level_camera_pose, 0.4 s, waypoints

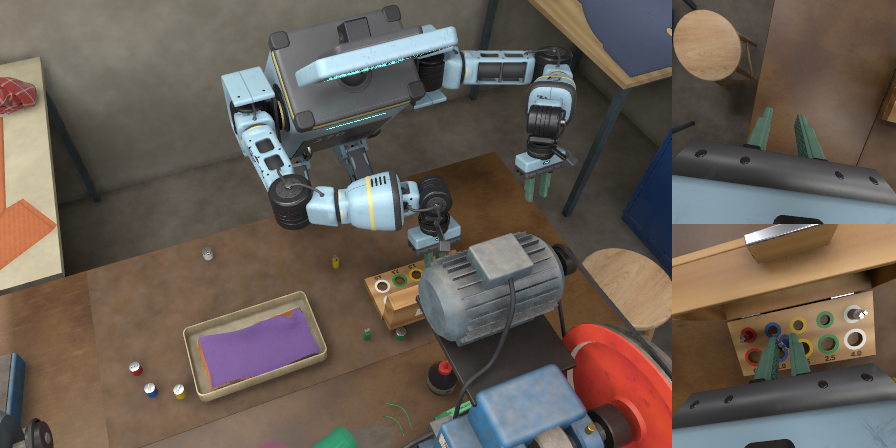R 218 1154 785, 9 97 -23, -93 0 -36, 15. L 495 1127 990, 10 96 -24, -93 1 -37, 32. Base. Camera 1239, -1 78 62, 100 1 0
R554788446509597477407500464015 L624782497510596476407501463032 B500500500

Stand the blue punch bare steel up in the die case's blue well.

R560795445510597476407500464000
